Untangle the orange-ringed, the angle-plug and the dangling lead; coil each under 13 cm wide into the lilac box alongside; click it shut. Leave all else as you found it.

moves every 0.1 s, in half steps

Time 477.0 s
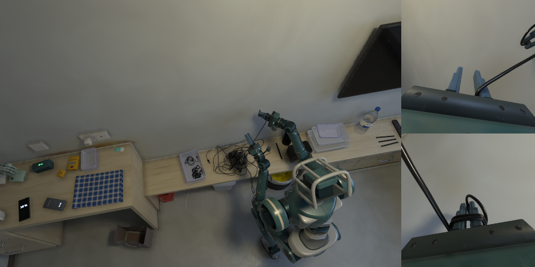C560 R570876502417504556505401514009e649932436 L545870459455459579539571559027e566952370

R504480509502502499500 L497502497499506494503
R503462511504506501500 L496508501499508487500
R502444507504504501500 L495510503498510481500
R499440504504502501500 L497514505497512477500
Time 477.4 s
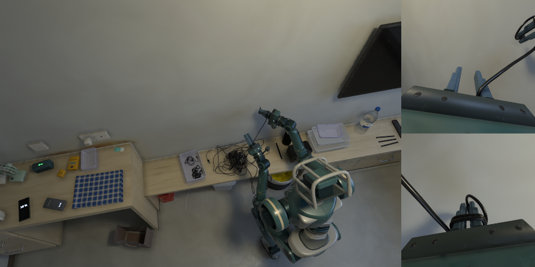C560 R570868503419503559506401513009e647928438 L544872460454464581548567557030e567952370

R496430499503502503500 L498514508498512475500e490496506
R492424492505504503500 L496518509498514473500e478496505
R487418485505504505500 L497518512499514471500e486496507
R481418477505502505500 L499518512499514469500e502496509
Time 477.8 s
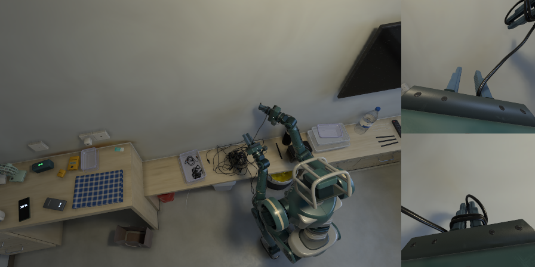C560 R568854501421499562509401510009e642920441 L544876463454474585565556552030e566951372

R476418470506502508500 L501518515498516467500e510494511
R472420462506502508500 L501520515498516465500e498494510
R469426458506500508500 L503518513498514465500e487492511
R467432451506500508500 L503518513498514467500e493494513
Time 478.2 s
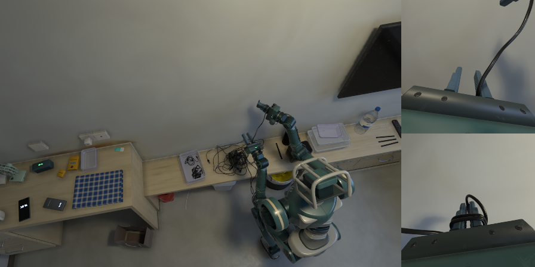C560 R562838493422493562514401506009e634911442 L544880466458486590582538544030e567950374

R464438446506498510500e474466498 L503516513498514467500e505492514
R460446443506498508500e485468503 L503516513498512467500e511492513
R460456443506496508500e494468507 L505512512497512468500e497492512
R461466441504494507500e493474504 L504512509499512471500e481494510
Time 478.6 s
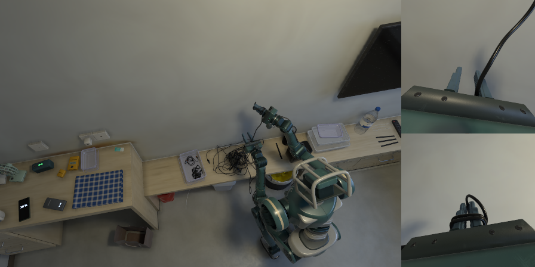C560 R554828482422485560520402502009e630904442 L545883468465497594592518535030e567949376

R462472444505494505500e499476506 L502508509498510475500e486494509
R464478446505494505500e495478503 L502508509497510477500
R467486451503494505500e489486495 L502506507499508479500
R471492458501494502500e491490496 L503506505500506484500
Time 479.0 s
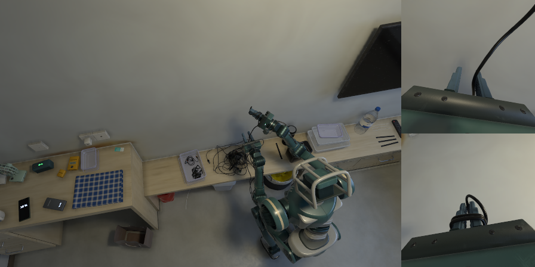C560 R547824471420481557523403501009e629900442 L545884470471503596596503529030e566947378

R483494475502496500500e496492499 L501502502500504490500
R494498490e501496502
hold
hold
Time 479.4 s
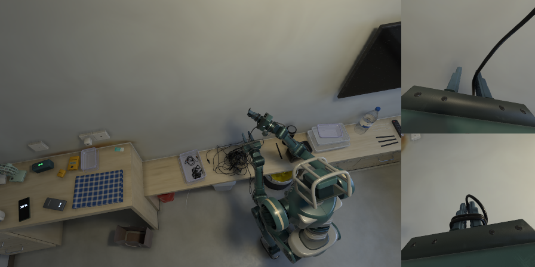C560 R545823469419481556523403500009e628898442 L545884470472504596596500528030e567947379

hold
hold
Le484500498
Le460500496
Le442498494
